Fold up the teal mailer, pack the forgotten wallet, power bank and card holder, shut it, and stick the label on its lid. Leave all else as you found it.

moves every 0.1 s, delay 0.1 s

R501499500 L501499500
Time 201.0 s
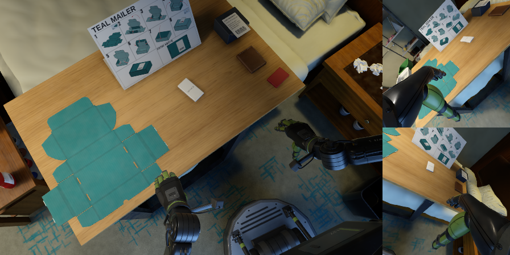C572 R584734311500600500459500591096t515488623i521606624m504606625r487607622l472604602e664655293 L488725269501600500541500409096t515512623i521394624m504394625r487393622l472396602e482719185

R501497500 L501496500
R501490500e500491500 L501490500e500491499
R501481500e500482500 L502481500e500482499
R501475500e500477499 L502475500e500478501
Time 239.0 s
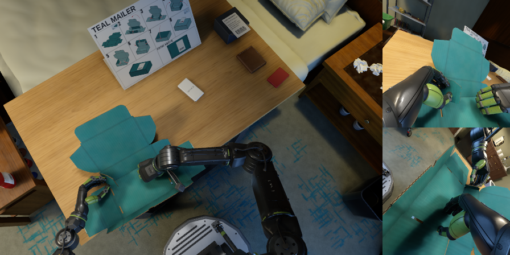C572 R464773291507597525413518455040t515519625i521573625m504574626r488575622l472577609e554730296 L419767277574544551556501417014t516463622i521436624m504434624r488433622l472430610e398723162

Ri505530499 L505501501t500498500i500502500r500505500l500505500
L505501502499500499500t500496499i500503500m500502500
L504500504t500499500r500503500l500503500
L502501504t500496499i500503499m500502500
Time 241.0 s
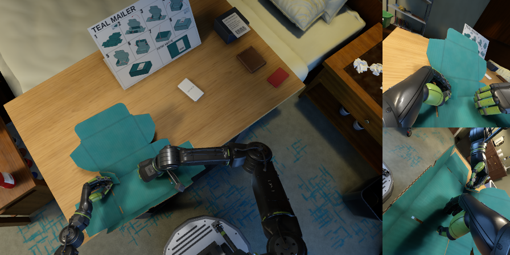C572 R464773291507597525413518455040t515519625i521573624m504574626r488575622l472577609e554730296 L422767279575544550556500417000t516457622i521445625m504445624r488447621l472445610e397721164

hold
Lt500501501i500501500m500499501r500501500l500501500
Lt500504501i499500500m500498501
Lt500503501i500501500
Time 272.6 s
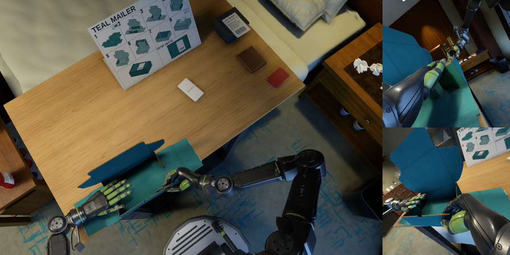C572 R477766276421544457452500588004t515538624i521557625m504557625r488556622l473555609e598726289 L430779263557578526438561451029t555396574i527357597m505346602r482355598l460378586e407737174

R500499504t500500499i500501500m500501500r500501500l500501500e499493504 Ll499500499
R502499504t500500499i500501500m500502500r500502500l500502500 L501503499l499500499
R503500503t500494500i500507500m500507501r500509500l500507500 Lt501501501
R504499503t500491500i500509499l498512500 Ll500501501
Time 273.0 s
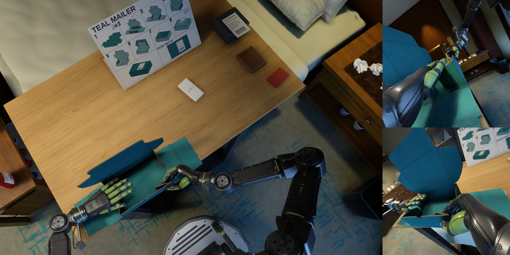C572 R477766278422544456451500587010t515534624i521560625m504559624r488559622l473557609e597724290 L431780264557578525439561450029t556396573i527357597m505346602r482355598l459377584e407737175

R504499502t500489500i500510499m500508500r500509500l499512500 Ll500501501
R504499501t500494501i500507500m500505500l500509500 Lt500501502
R504499501t500494501i500509500m500507500r500506500l501508500 Ll500501501
R505499501
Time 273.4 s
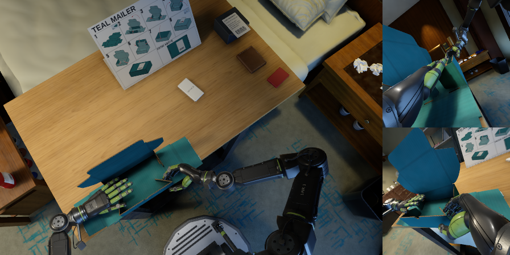C572 R479766279422544456451500587031t515524624i521572625m504568625r488569622l472571609e599723290 L431780264557578525439561450030t557396574i527357597m505346602r482355598l460378585e407737175

R505499502t500495500i500504500m500506500r500505500l500506500
R506499503i500499501 Lt501501501
R509500505t500496500i500499501m500503500r500503500l500503500
R515500509r500502500
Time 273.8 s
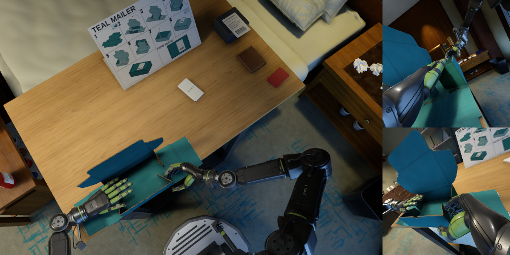C572 R481766280422544456451500587042t515519624i521577625m504575625r488575622l472578609e601722289 L431780264557578525439561450030t556396574i527357597m505346602r482355598l460378585e407737175

R517499511
R511499507 Ll500500501
hold
Lt500501501l501500501
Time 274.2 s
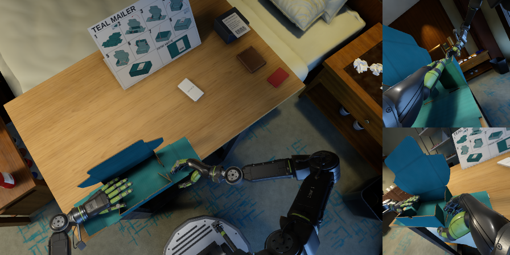C572 R487766284422544456451500587044t515517625i521576626m504576625r488576622l473578609e606720286 L431780264557578525439561450030t557396574i527357597m505346602r482355598l460377585e407737175

hold
Lt499501501
hold
R500498499 Lt501501501l499501501
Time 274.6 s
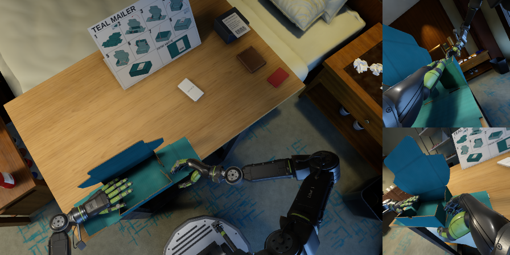C572 R486766284422544456451500587044t515517625i521576626m504576625r488576622l473578609e606720286 L431780264557578525439561450030t555396574i527357597m505346602r482355598l461377585e407737175

Lt503502501
R500498499 Lt504502501
hold
Lt504502501
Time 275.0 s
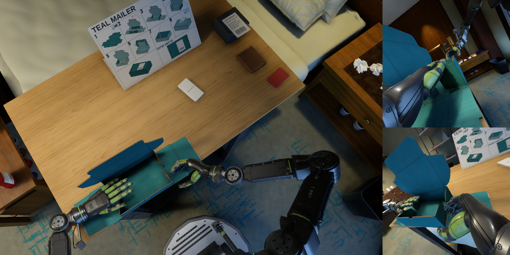C572 R486766283422544456451500587044t515517625i521576626m504576625r488576622l473578609e606720286 L431780264557578525439561450030t556397574i527357597m505346602r482355598l460377585e407737175

Rt500502500i500498500m500498500r500498500l500498500
R506497502503498501500t500505499i500497499m500499500 Lt503501501
R514494505507494502500t500502500i500498500m500499500r500499500l500499500 L501506498
R515493505510493502500 L501506498t499500501l499501501
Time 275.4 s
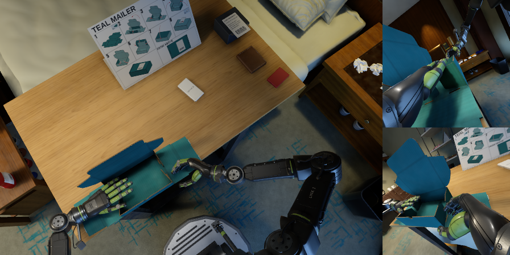C572 R488765284422544456449497586039t515520624i521574625m504575625r488575622l473577609e607719286 L431780264557578525439561450031t558397574i527357597m505346602r482355598l460377585e407737175

R511494503510493503500 L501506498t497499501
R507495501509493503500 L500507499t497500502
R507496502508493502500
R507495503510492502500
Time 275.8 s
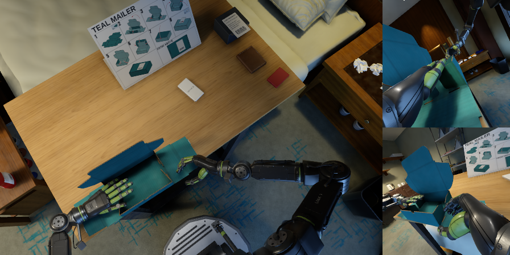C572 R493763285426548454440483578040t515520625i521574626m504575625r488575622l473577609e614722279 L431780264557578525439561450029t555396574i527357597m505346602r482355598l460377585e407737175

R508495503511492502500
R509495504512491503500e504521479
R510494505514490504500e502519481
R510495506515489504500e499518484
